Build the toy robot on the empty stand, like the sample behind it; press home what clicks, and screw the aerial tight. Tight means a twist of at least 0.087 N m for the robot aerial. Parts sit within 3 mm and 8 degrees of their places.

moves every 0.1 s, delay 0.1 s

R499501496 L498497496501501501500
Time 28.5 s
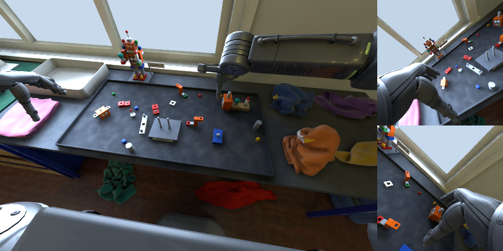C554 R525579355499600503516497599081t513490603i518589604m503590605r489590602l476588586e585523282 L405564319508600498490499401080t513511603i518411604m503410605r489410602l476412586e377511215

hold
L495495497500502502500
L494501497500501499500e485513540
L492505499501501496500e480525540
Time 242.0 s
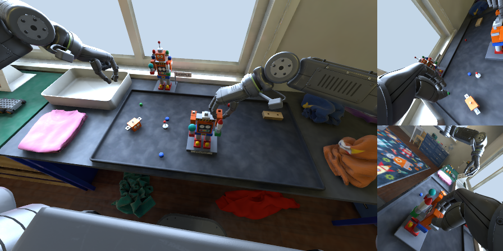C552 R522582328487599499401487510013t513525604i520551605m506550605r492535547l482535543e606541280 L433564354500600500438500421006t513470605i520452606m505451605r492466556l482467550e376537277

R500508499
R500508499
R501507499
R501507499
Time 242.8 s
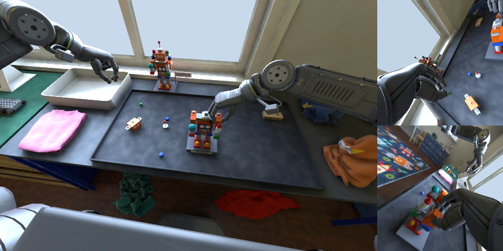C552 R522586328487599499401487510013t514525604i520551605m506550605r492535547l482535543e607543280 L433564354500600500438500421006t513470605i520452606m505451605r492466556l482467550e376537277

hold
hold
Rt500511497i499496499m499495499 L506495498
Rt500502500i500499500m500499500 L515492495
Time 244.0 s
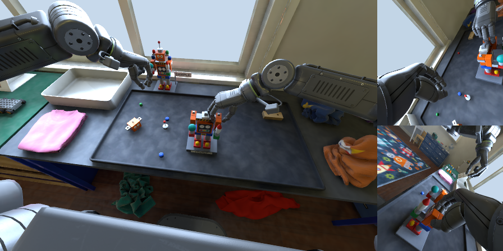C552 R522584328487599499401487510022t513521605i520555605m506555605r492535547l482535543e606542280 L469565344505600500435503424006t513470605i520452606m505451605r492466556l482467550e387529292

R501484502499522499500t499506500i500496500m500495500e505479492 L580524476499503495500e547490543
R502487503497534498500e506472488 L570526479e546495539
R502489504496544498500t500505500i500496500m500495500e504465487 L554524483500502496500e538500530
R502490505496550499500t500501500i500499500m500499500 L537521488
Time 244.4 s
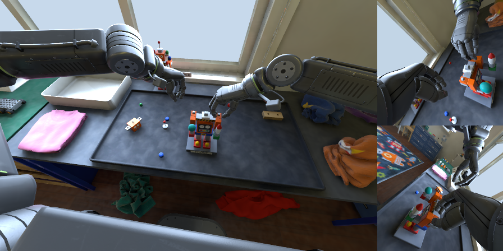C552 R522580329488599500406489533013t513526605i520552605m506551605r492533556l482533550e608535277 L493572337509600499434505425006t513470605i520452606m505451605r492466556l482467550e401526304

R501492505496551500500t500506499i499498500m499497499r500501499 L522515492
R501494505496548501500t500502500i500499500m500499500r500501500 L511510496
R500497504497540502500t500505499i499498500m500497499 L505505498
R500499503498530502500t501510497i499495499m500494498r500500498l500500498
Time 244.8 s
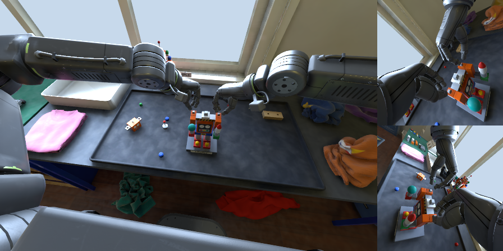C552 R523578331490599501435493576006t513530604i520550605m505549605r492534555l482533550e607526275 L500577335511599499433506426006t513470605i520452606m505451605r492466556l482467550e405527308

R500500502499520501500t500501500i500499500m500499500r500499500l500500501
Rt500497501m500502501l500500501
Rr500500501
R500500499500502500500
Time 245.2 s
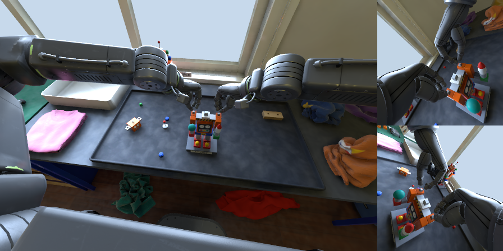C552 R523578332489599502453493588003t513532604i520548605m505547605r492533555l482533550e605525276 L501577335511599499433507426006t513470605i520452606m505451605r492466556l482467550e405527308

hold
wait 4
L499499499
L498499499
hold
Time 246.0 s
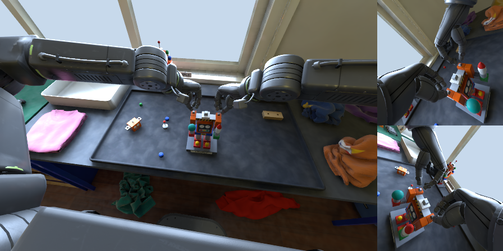C552 R523578332489599502454493589005t513530604i520548605m505548605r492534555l482533550e605525276 L501577335511599499433507426006t513470605i520452606m505451605r492466556l482467550e405527308

hold
hold
hold
R500503499 L500504499
R499507498 L500509499
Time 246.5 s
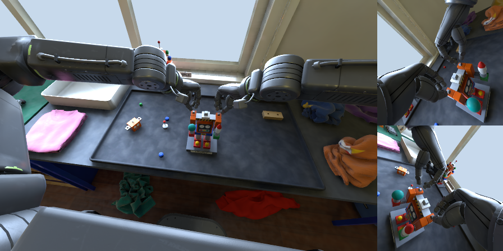C552 R523578332489599502454493589005t513530604i520548605m505548605r492534555l482533550e605525276 L500578335511599499433507426006t513470605i520452606m505451605r492466556l482467550e405527308

R499511498 L500513499
R499512499 L500514499
R500510499 L500511499
R500508499 L500509499
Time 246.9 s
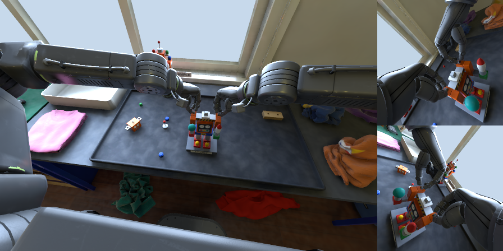C552 R523582332489599502454493589006t513530604i520548605m505548605r492534555l482533550e605527277 L500582335511599499433507426006t513470605i520452606m505451605r492466556l482467550e405530308

Re498500502
hold
hold
hold
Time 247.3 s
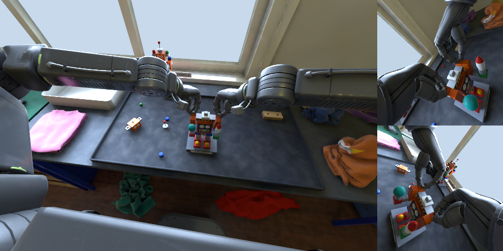C552 R523582332489599503454493589005t513531604i520548605m505549605r492534555l482533550e605527278 L500582335511599500433507426006t512470605i520452606m505451605r492466556l482467550e405530309

hold
Lm500500501
R500502500t499499500 Li500500499
L499502500
